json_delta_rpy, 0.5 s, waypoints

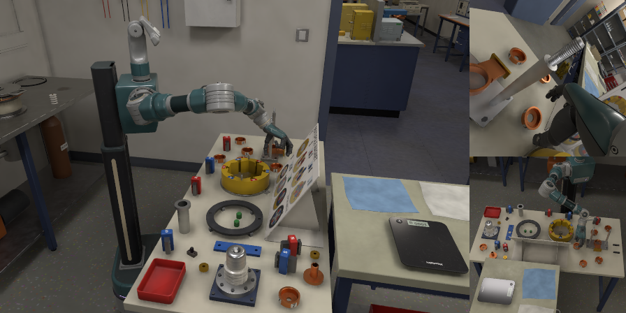R 612 -141 882, -4 -19 -98, 98 -18 0, 80, tips 15 -1 124, 24 94 126, 6 95 125, -10 41 66, -21 39 59. Base. Camera 220 -1532 1601, 13 88 -46, 99 -15 0

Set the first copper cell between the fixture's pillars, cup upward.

{"arm": {"position": {"x": 0.3, "y": -0.1, "z": -10.3}, "rotation": {"roll": 0.1, "pitch": -0.1, "yaw": 0.0}, "grip": 0.84, "thumb": {"thumb_x": 0.1, "thumb_y": -0.2, "thumb_z": 0.0}, "index": {"index_x": 0.0, "index_y": 0.2, "index_z": 0.0}, "middle": {"middle_x": 0.0, "middle_y": 0.2, "middle_z": 0.0}, "ring": {"ring_x": -0.1, "ring_y": -0.7, "ring_z": -0.3}, "little": {"little_x": 0.3, "little_y": 0.0, "little_z": 0.0}}, "base": {"forward": 0.0, "left": -0.1, "turn_left": 0.0}}
